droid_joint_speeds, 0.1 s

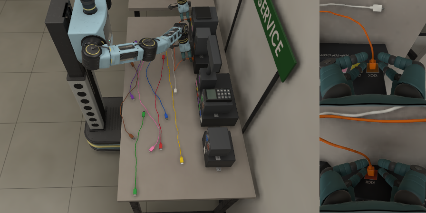R joints 78 -15 -100 40 69 -75 -28, 571 60 36, 27 -14 -95, 4 99 -14, 17, tips 19 -17 109, 19 17 109, -19 21 131, -19 -21 131. L joints 91 56 -97 89 82 -73 -55, 570 313 134, 23 2 -97, -1 100 1, 17, tips 19 17 109, 19 -16 109, -19 -21 131, -19 21 131. Torso joints 743. Base. Camera 348 -1064 1270, 2 53 -85, 100 -3 1

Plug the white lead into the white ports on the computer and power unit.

[0.20, 0.33, 0.05, 0.74, 0.00, -0.23, 0.34, 0.84, 0.000, 0.000, 0.000, 0.000, 0.000, 0.000, 0.000, 0.000, 0.000, 0.000, 0.000, 0.000, 0.14, 0.17, 0.06, 0.30, 0.03, -0.19, 0.11, 0.85, 0.000, 0.000, 0.000, 0.000, 0.000, 0.000, 0.000, 0.000, 0.000, 0.000, 0.000, 0.000, 0.001, 0.000, 0.000, 0.00]
